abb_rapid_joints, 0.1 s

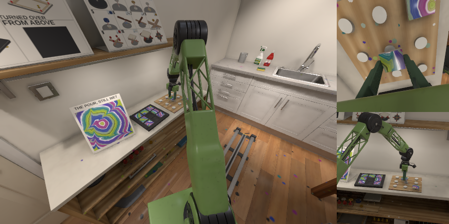R joints 9 41 92 0 47 50, 903 -134 902, 0 1 -100, -86 -51 -1, 53. Torso joints 550. Base. Camera 23 170 1482, 74 -22 -63, -29 -96 0
MoveAbsJ [9.1,40.6,92.4,0.5,46.9,50.0], vmax, fine, tool0;
g_MoveTo 52.8;
Set_torso [549.6];
Set_base [0.0,0.0,0.0];

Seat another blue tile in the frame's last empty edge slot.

MoveAbsJ [6.7,37.2,98.4,-0.2,44.4,52.4], vmax, fine, tool0;
g_MoveTo 40.4;
Set_base [0.0,0.1,0.0];
